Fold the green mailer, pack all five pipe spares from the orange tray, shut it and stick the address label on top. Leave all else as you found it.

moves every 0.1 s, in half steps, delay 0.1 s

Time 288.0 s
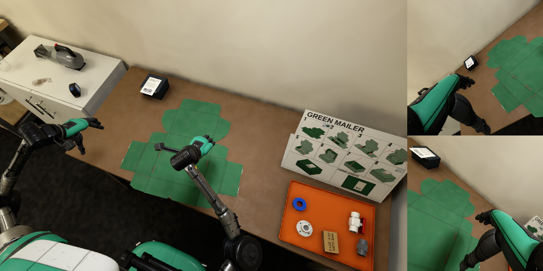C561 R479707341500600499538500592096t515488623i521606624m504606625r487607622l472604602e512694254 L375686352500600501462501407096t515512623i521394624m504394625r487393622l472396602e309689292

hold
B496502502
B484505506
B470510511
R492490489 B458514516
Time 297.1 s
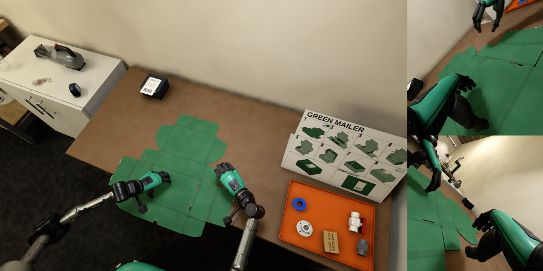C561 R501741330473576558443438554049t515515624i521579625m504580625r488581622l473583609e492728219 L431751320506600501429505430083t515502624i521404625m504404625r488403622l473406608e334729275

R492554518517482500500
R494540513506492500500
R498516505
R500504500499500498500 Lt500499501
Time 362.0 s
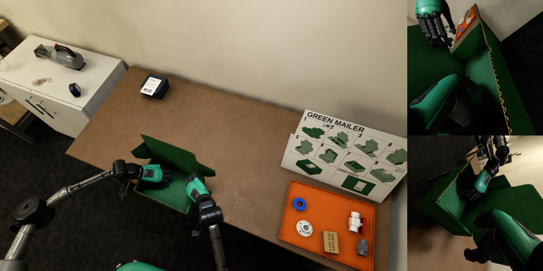C561 R482729313520589542421489560058t515510624i521584626m505583626r487584622l472597606e499728208 L429752332503598522400502506062t515492624i521415625m504414625r487414622l473412609e330706287

R534500489478528543500l500496502
R534500489478528543500l500496502
R534500489477528546500l500496501
R535500490477528546500l500497501
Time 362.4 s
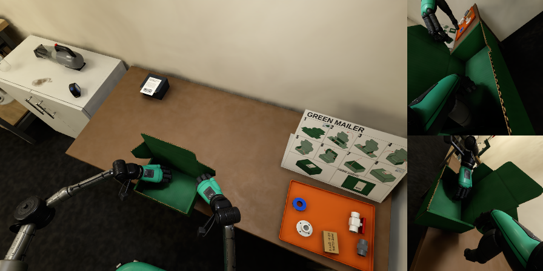C561 R487729309499596527438478576057t515510624i521583626m505583626r487584622l473592608e499728208 L429752332503598522400502506062t515492624i521415625m504414625r487414622l473412609e330706287

R535500490478528543500l500497501
R535500490478528543500l499501500 Li501498501
R532500489480526540500l500499500
R519500494486516525500l500499500
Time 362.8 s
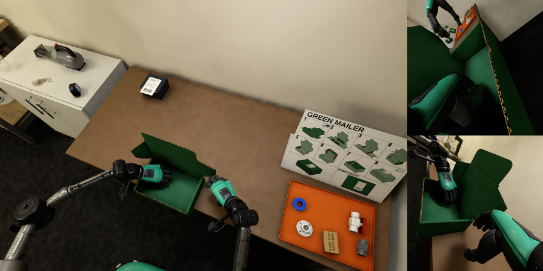C561 R493728306472595515463475590057t515510624i521583626m505583626r487584622l472591609e499728208 L429752332503598522400502506062t515492624i521415625m504414625r487414622l473412609e330706287

R508502499l500497501
Rl500497501
Rl500497500
R503502503499502503500l500499500 Li500497500
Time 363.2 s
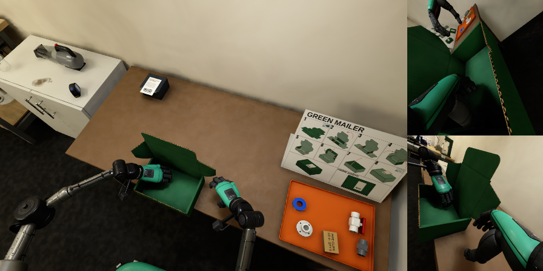C561 R494728306469594513466476591057t515510624i521583626m505583626r487584622l473587610e499728208 L429752332503598522400502506062t515492624i521415626m504414625r487414622l473412609e330706287

R514500499490512519500l500499500
R527498498484524535500l500499500
R530494522486532540500
R529494551490534539500
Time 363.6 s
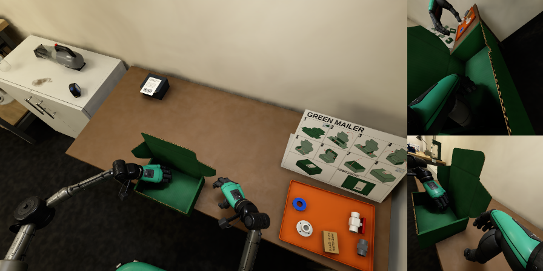C561 R498726308449585513490479597057t515510624i521583626m505583626r487584622l473585609e499728209 L429752332503598522400502506062t515492624i521415625m504414625r487414622l473412609e330706287

R527494567493536537500
R525494568495536536500
R526494565494536535500 Li501497500
R525496563494538535500
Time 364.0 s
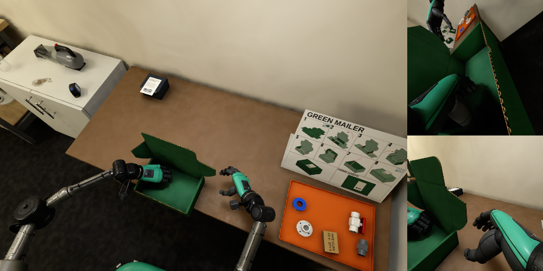C561 R503724322433570525520485597057t515510624i521583626m505583626r487584622l473585609e496726217 L429752332503598522400502506062t515492624i521415625m504414625r487414622l473412609e330706287

R523498564494538535500
R517500560494536535500 Li501496501
R504500548495532530500 Lt501500500
R488504535497528525500
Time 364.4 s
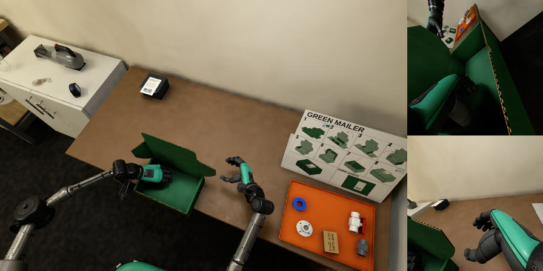C561 R505723333426554540546497589057t515510624i521583626m505583626r487584622l473585609e492725222 L429752332503598522400502506062t515492624i521415626m504414625r487414622l473412609e330706287

R463504526498520516500
R449504512497512510500
R456506477499518503500e479550459
R471508443500526500500
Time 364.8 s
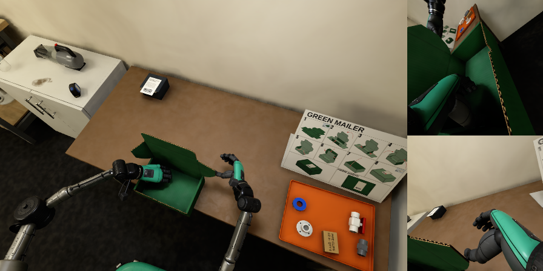C561 R496723334428551548556501583057t515511624i521583626m505583626r487584622l473585609e488733218 L429752332503598521400502506062t515492624i521415626m504414625r487414622l473412609e330706287

R468508435501524502500
R458508448501514502500
R445508477498498501500
R441502502498482501500t500496500
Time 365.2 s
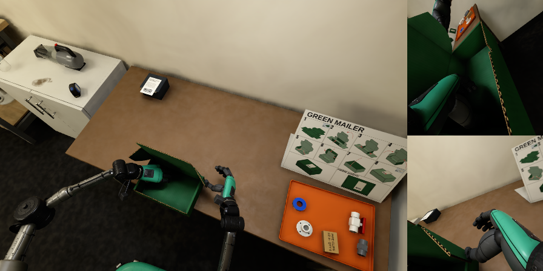C561 R488724323434550556565500576053t515515624i521583626m505583626r487584622l473585609e484742206 L429752332503598522400502506062t515492624i521415626m504414625r487414622l473412609e330706286

R437498531500470500500 Li501496499
R446494543500466500500t501493501
R502494510500476500500t502493501
R558494468 Li500495500
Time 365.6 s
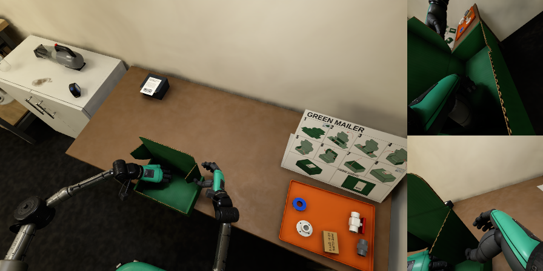C561 R480723327424550541548501588059t514509625i521583626m505583626r487584622l473585609e485738213 L429752332503598522400502506062t516492624i521414625m504414625r487414622l473412609e330705287

R578490454 Lt499500500i500496501
R568484464i500498500m499497500r500497500l500497500
R548472481t500507500i500492500m499491500r500492500l500492500
R530456494t500509500i500488500m500488500r500488500l500488500
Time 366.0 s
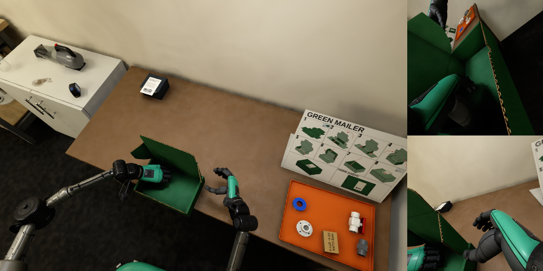C561 R493718319424550541548500588056t515509625i521580626m504579626r487580622l473582609e491736208 L429752332503598522400502506062t515491624i521414625m504414625r487414622l473412609e330705286

R514430509t500510500i500493500m500494500r500495500l500495500
R504410520t500510500i500494500m500495500r500494500l500496500
R500398526t500502499m500498499l500498500
R497402525t500508498i500493499m500495499
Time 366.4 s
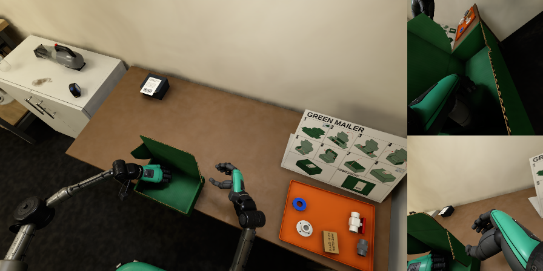C561 R495697322424550541548500588035t515520625i521570626m504570625r487571622l473574609e495727216 L429752332503598522400502506062t515491624i521414625m504414625r487414622l473412609e330706286

R498438516t500504500i500499500m500499500
R501480508t500506499i500498499m500499500
Rt500500501i500503500m500501500
R501502504m500501500
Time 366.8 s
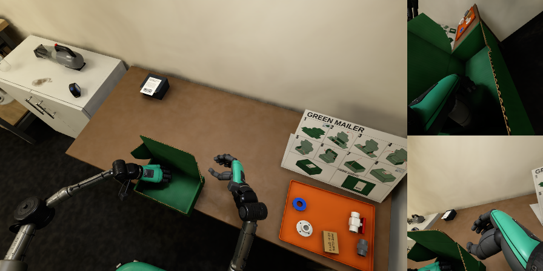C561 R495692323424550541548501588028t516525624i521568625m504569625r487570622l473573609e496722220 L429752332503598522400502506062t515491624i521414625m504414625r487414622l473412609e330706286

R495500504t499501500i500500501m500499500r500498500l500498500
R467490513508494493500t500503499i500499500l500497500
R438482523515490488500t500510498i500495499m500497499
R427484527516490487500t500502500i500498500m500499500
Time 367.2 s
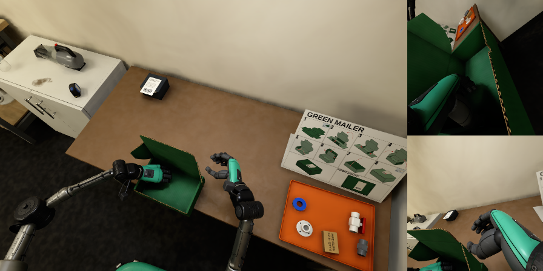C561 R488690325425551541544494589025t515528624i521567625m504568625r487568622l473571609e495722222 L429752332503598522400502506062t515491624i521415625m504414625r487414622l473412609e330706286

R429490528515492488500t500505499i500496500m500499500 Li501496500
R439496526508494493500t500496501i500501501m500500501
R451500524t500499501i500498500m500498500r500496500l500497500
R474500517t500501501i500495500m500495500r500494500l500495500
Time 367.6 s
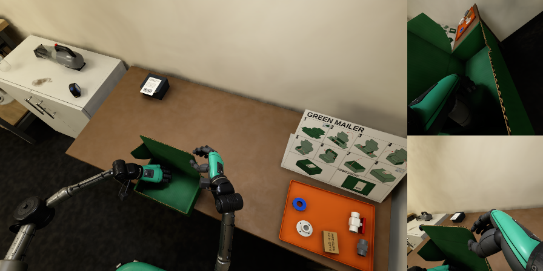C561 R474688330426553541539485591023t515528624i521566626m504567625r487568622l473570609e490724226 L429752332503598522400502506062t515491624i521414625m504414625r487414622l473412609e330706286

Rm500495500r500494500
Rt500504500i500495500m500495500r500494500l500495500 Li501497501
Rt500504500i500495500m500495500r500494500l500495500
Rt500504500m500495500l500495500
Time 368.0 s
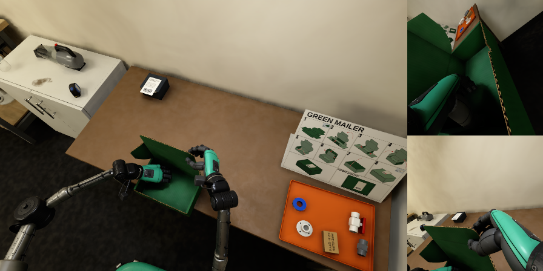C561 R473688331426553541540485591012t515532624i521559626m504560625r487559622l473563609e490723227 L429752332503598522400502506062t515491624i521415626m504414625r487414622l473412609e330706286

Rt500504500m500496500l500495500
Rt500502499i500498499m500499499
Rt501510497i500494498m500497499r500499500
Rt500501500i501500500m500499500 Li501496500
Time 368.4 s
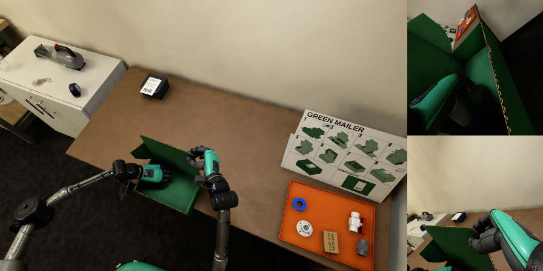C561 R473688331426553541540485591003t516537623i521555625m504557625r487557622l473558609e490723227 L429752332503598522400502506062t515491624i521415626m504414625r487414622l473412609e330706286

Rt500507498i500497499m500498500r500495500l499497500
Rt501513495i500493497m500497499r500495500l500495500
Rt501516494i499491497
Rt501512496r500498499
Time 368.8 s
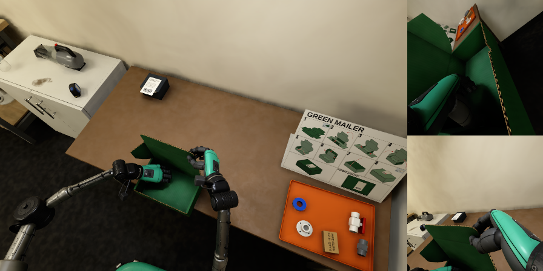C561 R473688331426553541540485591000t516541623i521555625m504554624r487552622l473554609e490723227 L429752332503598522400502506062t515491624i521415626m504414625r487414622l473412609e330706286

Rt501510497
Rt501508497i500494497r501497499l500499500
R501502502504500499500t500506498i500495498r501498499
R499504498522500491500t500503499i500496499m501500500r500499500
R498504494541500484500i500497499
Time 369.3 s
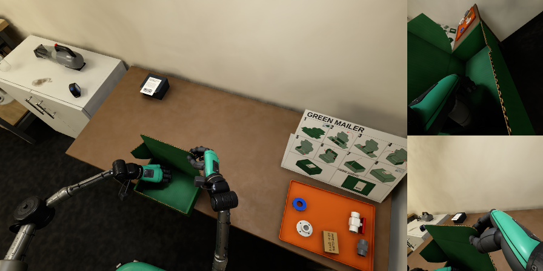C561 R473688331427552545539478589000t516540623i521555625m504554624r488551621l473553609e490726225 L429752332503598522400502506062t515491624i521415626m504414625r487414622l473412609e330706286

R497506493548500479500t500501499m500501500 Li500496500
R496508495551500477500t499501500r500499500
R496510495551500477500t499501500
R499514496552500479500t499505499i499494498m500499500
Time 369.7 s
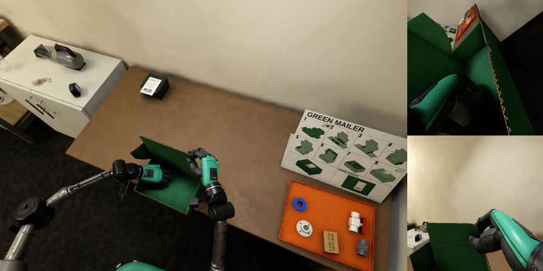C561 R472688329436542565531437571002t518539624i521557625m504555624r487550622l473553609e485736217 L429752332503598522400502506062t515491624i521414625m504414625r487414622l473412609e330706286

R500516504550500480500t498506498i499492498
R506520515546500480500t497505498i500493498
R510526526546500480500t496503499i500493498
R514532535549500478500m500501500
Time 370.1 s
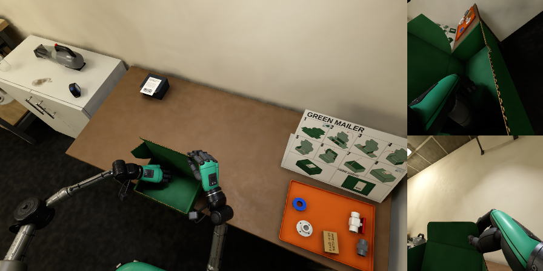C561 R474690331441526576519412544002t520540623i521560626m504554624r487550622l473553609e478741217 L428752332503598522400502506062t515491624i520414625m504414625r487414622l473412609e330706286

R518542546551502477500t493502499e439500552 Li501497500
R521550554549502478500e459482559
R522552556545502482500e481464561 Li502498500
R522554556539500484500m500499500
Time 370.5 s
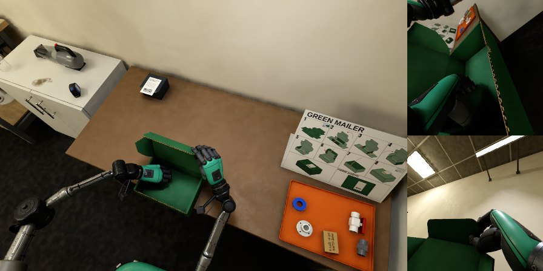C561 R477696340443509582506401515001t517541623i521560626m504555624r487550622l473553609e470738228 L429752332503598522400502506063t515492624i521414625m504414625r487414622l473412609e330706287

R518546546526500490500t498501500i500493498
R509520522494500502500t501500500i500498499m500500499
R503494501465500514500t502499500i500501500m500501500r500501500l500501500e519528462
R498482490452500521500t502498500m500502500r500502500l500502500
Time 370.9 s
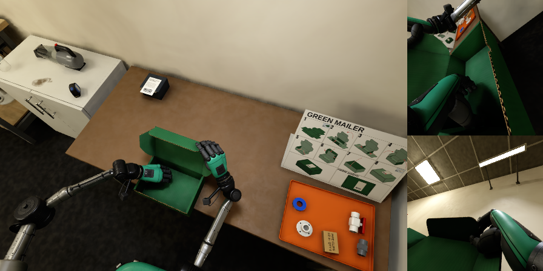C561 R480699345444510582506402516002t517541623i521562627m504555624r487550622l473553609e471734231 L429752332503598522400502506062t515492624i521414625m504414625r487414622l473412609e330706287

R497478488451500522500t500497500i500501499m500503500r500503500l500503500 Li501498501
R498476490451500522500t499496500i500502499m500504500r500503500l500503500 Lt501500500
R498474490452500521500t498491501i500506500m500508501r500508500l500506500e588468452
R498474490453500523500t498484501i500511500m500513501r500517500l500517500e596446455
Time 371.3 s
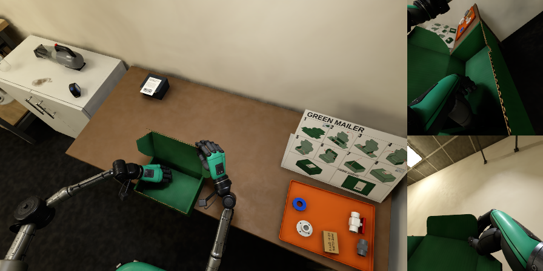C561 R479694342440532574522418553017t517531624i521566626m504562625r487557621l473559609e486733220 L429752332503598522400502506062t515492624i521414625m504414625r487414622l473412609e330706287

R507476484456502520500t498478500i500513500m500515501r500520500l500517501e593434457
R530482467468506506500t498473498i500515499m500516500r500521500l499521500e578444447
R545488450478512494500t499481499i500513499m500516500l500516500
R529498439479518485500t500494500r500512500 Li500498500
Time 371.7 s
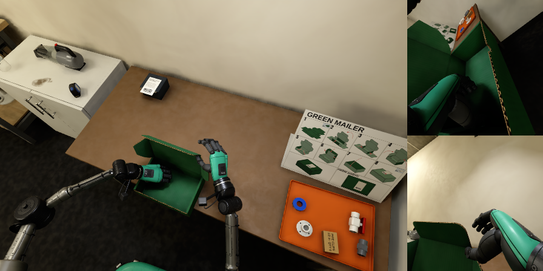C561 R485691333445546570529432568063t515504623i521583625m504582625r487580622l473584610e503721209 L429752332503598522400502506062t515492624i521415625m504414625r487414622l473412609e330706287

R502504435477522479500l500505499
R477512432473526474500t500504501l500503499e529472439
R467514429470530473500
R467514427468532474500
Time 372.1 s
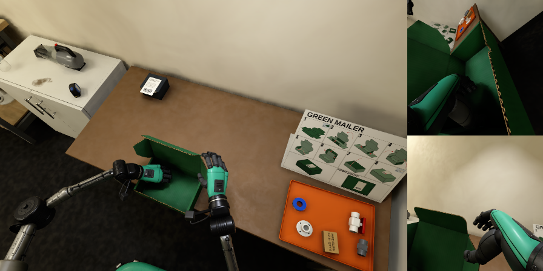C561 R482693319466565568530439574062t515508624i521585625m504585625r487586622l473587609e511715195 L429752332503598522400502506062t515491624i521414625m504414625r487414622l473412609e330706287

R470514436471528475500 Lt500501500i501498501
R484508465483516485500
R496504491
hold
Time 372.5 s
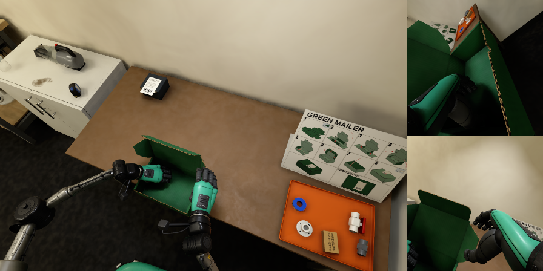C561 R478695309483576563534445576062t515508624i521585625m504585625r487586622l473588609e512712193 L429752332503598522400502506063t515492624i521414626m504414625r487414622l473412609e330706287

R504502505498500501500
hold
hold
R465532493486498497500t500504500i500495500m500496500r500496500l500495500 L496464501
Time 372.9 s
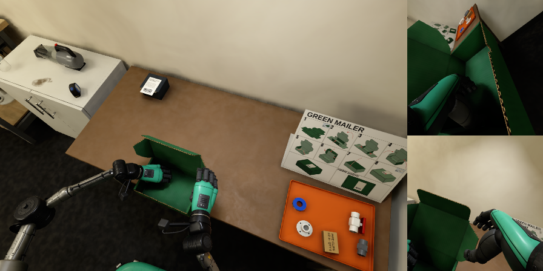C561 R478696309483577561534446577062t515509624i521585625m504585625r487586622l473588609e512712193 L428752332502598521400501506063t515492624i521414626m504414625r487414622l473412609e330706287

R431562484474498495500t500509500i500489500m500491500r500490500l500490500 L496412501
R416572478471498492500t500512500i500487500m500488500r500488500l500488500 L494384502i500500499e498446512
R414572474471498492500t500511500i500488500m500488500r500488500l500488500 L482400498498498501500i499502499e490452506
R413570476471498492500t500510500i500490500m500489500r500489500l500493500 L461428498497488497500
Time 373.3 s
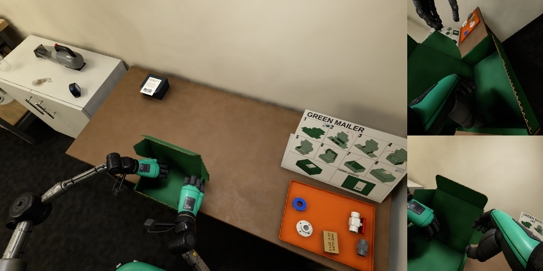C561 R463710305486588546531460586038t515520625i521572625m504573625r487574622l473575609e509716201 L427732332501598521400500505063t515492624i521414625m504414625r487414622l473412609e328697288

R416572479471496492500t500508500i500496500m500495500r500495500l500495500 L439458498493476494500
R426572482471496492500t500503500i500497500m500496500r500496500l500496500 L414484500492462490500
R440570485474498493500i499500500m500499500 L396494498489452487500
R461574490481498495500t501506498i499496499m500497499 L386500496488448485500
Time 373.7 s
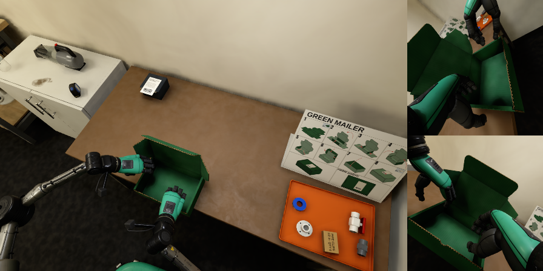C561 R447726300491596527527477593026t515526625i521567625m504566625r487567622l473569609e502722211 L409727331503599516402507479063t515492624i521414625m504414625r487414622l473412609e310696283

R481580495490500497500t500502500i500499500m500499500 L386500496487446484500e391492442
R493576499496500500500t500505499i500499500m500499500 L386500496488446485500e399484435
R500564500t500499501m500499501r500497500l500498500 L386500496488446485500e409482429
R501536502t500503500i500497500m500496500r500495500l499495500 L385500496488448485500e417478421
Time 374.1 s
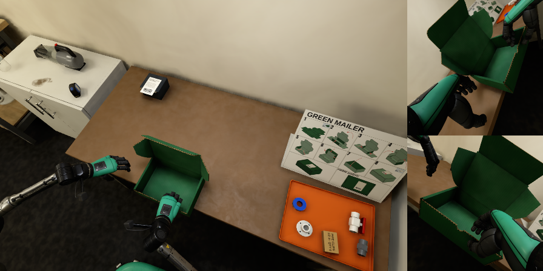C561 R445742299492597521526481595021t515529624i521565625m504565625r487565622l473567609e500727208 L382726330511599510423515438063t515492624i521414625m504414625r487414622l473412609e288693269

R500514500m500495500r500495500 L385502496488448485500e430474420
Rt500504500i500497500m500495500r500495500l500495500 L385498496488446485500
Rt500503500i500497500m500495500r500495500l500495500 L385500496487446484500
Rt500503500i500497500m500495500r500495500l500495500 L387500498487446484500
